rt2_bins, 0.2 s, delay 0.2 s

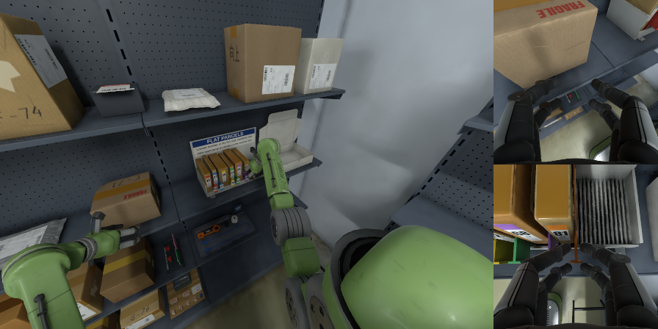R 693 -411 1107, 49 -2 -87, 0 -100 3, 12, tips 18 -14 146, 18 14 146, -18 15 147, -18 -14 146. L 610 155 1123, 65 -36 -67, -49 -87 0, 45, tips 18 31 146, 18 -30 147, -18 -31 146, -18 31 146. Base. Head -29 35. Camera 111 -44 1652, 71 -40 -58, -49 -87 0

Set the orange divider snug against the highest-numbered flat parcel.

0 111 125 137 128 124 128 202 128 120 128 128 135 128 128 134 127 128 121 128 128 128 128 128 128 128 164 128 128 128 128 128 128 128 128 128 128 128 128 128 128 128 128 128
